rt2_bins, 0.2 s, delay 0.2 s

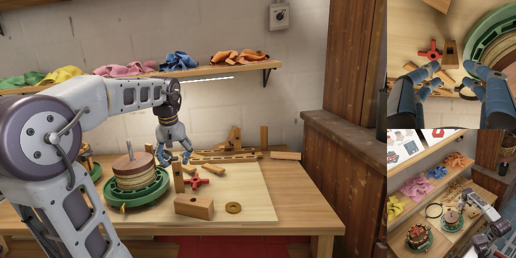R 629 -66 135, 27 4 -96, -16 99 0, 42, tips 19 -29 146, 18 29 146, -18 29 146, -18 -29 147. Base. Camera -54 -240 458, 94 14 -31, 11 -99 -11

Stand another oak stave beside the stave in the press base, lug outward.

0 129 129 127 126 144 128 169 128 128 128 128 128 128 128 128 128 128 128 128 128 128 128
